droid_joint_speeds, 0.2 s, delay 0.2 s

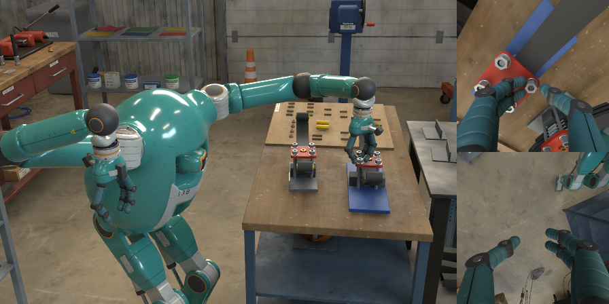R joints 115 136 -63 122 121 -108 -71, 267 -460 233, 0 0 -100, 0 100 0, 40, tips 0 -29 145, 12 28 146, -12 28 146. L joints 104 71 -58 78 -88 102 -84, 588 318 125, 0 0 -100, -45 -89 0, 22, tips 0 20 145, 12 -19 147, -12 -19 146. Torso joints 385. Base. Camera 1116 -1247 886, -50 76 -41, 84 54 -4

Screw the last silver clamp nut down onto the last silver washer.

[0.00, 0.00, 0.00, 0.00, 0.00, 0.00, 0.00, 0.68, 0.000, 0.000, 0.000, 0.000, 0.000, 0.000, 0.000, 0.000, 0.000, -0.01, 0.02, 0.01, 0.02, -0.02, -0.03, 2.18, 0.82, 0.000, 0.000, 0.000, 0.000, 0.000, 0.000, 0.000, 0.000, 0.000, 0.000, 0.000, 0.000, 0.00]
